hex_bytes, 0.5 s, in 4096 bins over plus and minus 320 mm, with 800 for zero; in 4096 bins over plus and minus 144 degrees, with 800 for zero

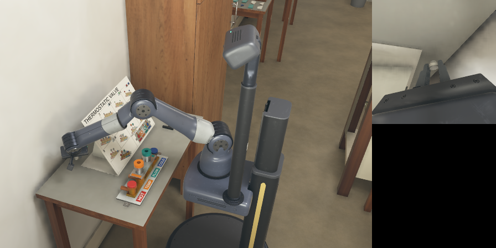R -475 1181 1340, -17 82 54, -96 0 -29, 22. Base. Camera 1218, 2 59 81, 100 -3 0

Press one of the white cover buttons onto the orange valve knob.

A296D265A8A07E58C2DFB800800800
